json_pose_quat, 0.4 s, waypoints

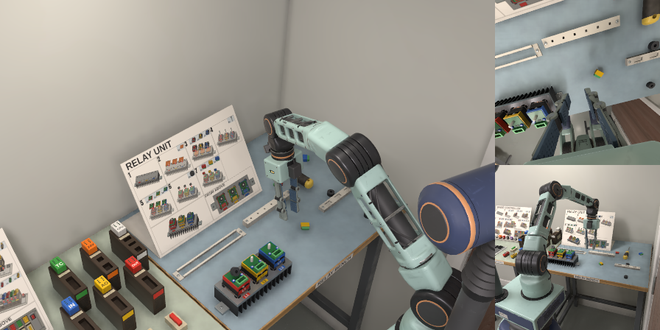R 552 -30 127, -22 -3 -97, 11 -99 0, 36. Base. Camera -337 883 1382, 58 -49 -65, -62 -78 4
{"arm": {"position": [0.552, -0.030, 0.127], "rotation": [0.007, 0.992, 0.054, -0.112], "gripper": 0.036}, "base": [0.000, 0.000, 0.000]}

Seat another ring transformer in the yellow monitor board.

{"arm": {"position": [0.591, -0.172, 0.108], "rotation": [0.005, 0.997, 0.054, -0.049]}}
